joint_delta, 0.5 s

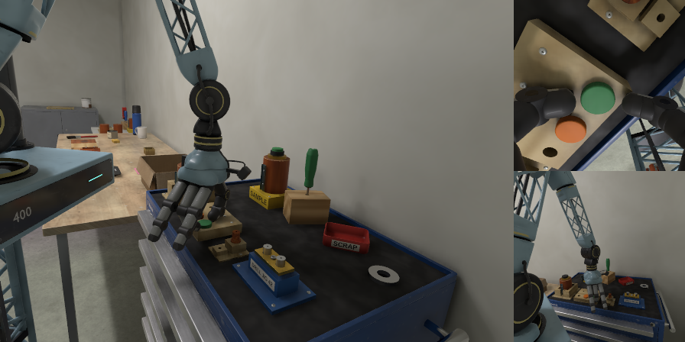R joints -40 19 -19 141 12 22 124, 423 147 28, -1 -4 -100, -38 -92 4, 42, tips 0 -34 157, 30 124 157, 0 32 160, -30 124 157. Torso joints 584. Camera 556 -480 339, -3 96 -27, 100 5 7

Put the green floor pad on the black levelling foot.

R500501501501501498500489t500506500i500501500m500495500r500500500
